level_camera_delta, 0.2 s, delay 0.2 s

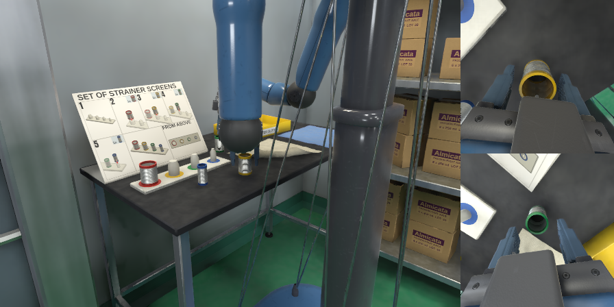R -48 328 1287, -17 99 -1, -8 -1 100, 61. L 41 380 1038, 2 98 18, 99 0 -10, 69. Base. Camera 1223, -1 32 95, 100 2 0

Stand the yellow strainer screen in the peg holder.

R500500500 L500510503500500500473 B500500500
